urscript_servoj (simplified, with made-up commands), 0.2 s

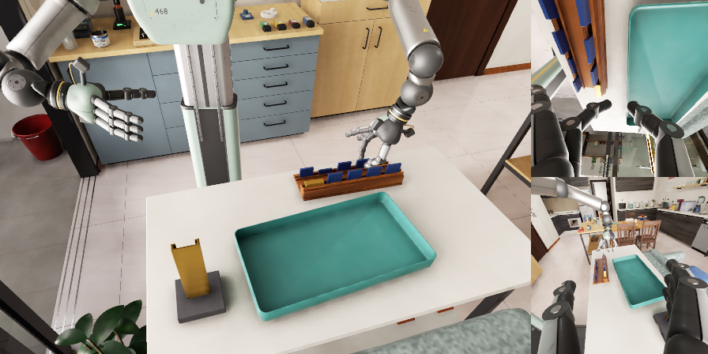R joints 37 43 -26 109 -67 26 138, 486 -42 440, -5 96 -26, 100 6 2, 126, tips 0 -75 145, 23 74 147, 0 74 147, -23 74 147. L joints 78 90 -101 89 -63 23 -79, 378 531 200, 6 -39 -92, 98 20 -2, 21, tips 0 20 145, 23 -101 131, 0 -19 146, -23 -102 129. Torso joints 923. Camera 1131 227 843, -73 1 -69, 1 100 0
right: servoj([0.6442, 0.7548, -0.4613, 1.9016, -1.1636, 0.4551, 2.4022])
right: rq_move(0)
right: set_thumb([0.000, -0.075, 0.145])
right: set_index([0.023, 0.074, 0.147])
right: set_middle([0.000, 0.074, 0.147])
right: set_ring([-0.023, 0.074, 0.147])
left: servoj([1.3528, 1.5705, -1.7614, 1.5531, -1.0977, 0.4022, -1.3716])
left: rq_move(212)
left: set_thumb([0.000, 0.020, 0.145])
left: set_index([0.023, -0.101, 0.131])
left: set_middle([0.000, -0.019, 0.146])
left: set_ring([-0.023, -0.102, 0.129])
set_torso([0.923])

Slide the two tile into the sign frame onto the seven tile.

right: servoj([0.6449, 0.7545, -0.4618, 1.9001, -1.1640, 0.4555, 2.4014])
left: servoj([1.3075, 1.6001, -1.7726, 1.4391, -1.1022, 0.4635, -1.5118])
left: set_index([0.023, -0.103, 0.129])
left: set_middle([0.000, -0.019, 0.147])
left: set_ring([-0.023, -0.103, 0.130])
